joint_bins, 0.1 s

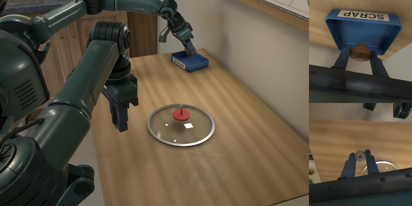R joints 110 49 -83 116 -68 103 -135, 368 -181 143, 0 0 -100, -44 90 0, 24. L joints 110 44 -117 66 -90 59 -142, 668 383 67, 49 12 -86, -25 97 -1, 46. Torso joints 244. Base. Camera 394 -703 551, 9 82 -56, 99 -11 -1

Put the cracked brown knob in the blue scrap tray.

128 128 128 128 128 128 128 32 125 129 127 129 126 124 130 84 128 128 128 128
